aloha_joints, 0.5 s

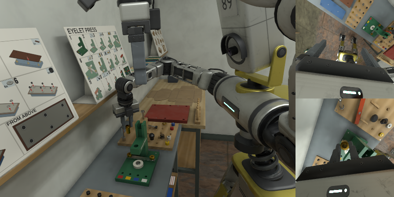R joints 108 49 -108 100 92 -88 114, 470 -261 1004, 6 -15 -99, -90 -43 1, 25. L joints 161 18 -131 70 -27 109 -143, 376 147 1347, 0 0 -100, 0 -100 0, 110. Torso joints 425. Base. Camera 369 530 1429, -1 -94 -35, -100 4 -8
[2.810, 0.312, -2.287, 1.214, -0.479, 1.896, -2.501, 1.00, 1.877, 0.848, -1.878, 1.739, 1.612, -1.537, 1.988, 0.23, 0.425, 0.000, 0.000, 0.000]

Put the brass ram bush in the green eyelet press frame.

[2.810, 0.313, -2.287, 1.219, -0.479, 1.891, -2.500, 1.00, 1.856, 0.645, -1.852, 1.793, 1.702, -1.575, 2.700, 0.00, 0.427, 0.000, 0.000, 0.000]
